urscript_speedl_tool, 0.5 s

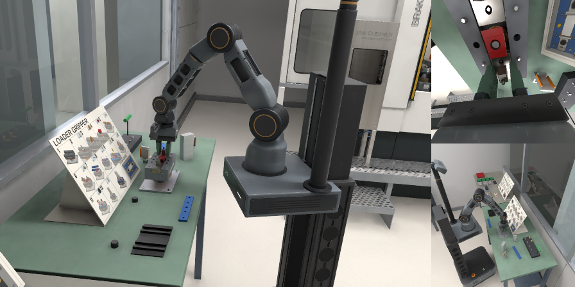R -167 547 1373, 0 100 0, -100 0 8, 25. Base. Camera 1516, 2 34 94, 100 -6 0

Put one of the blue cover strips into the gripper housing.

speedl(in_tool([0.042, -0.034, -0.089, 0.00, 0.00, 0.00]), a=5)
rq_move(147)
set_base([0.000, 0.000, 0.000])
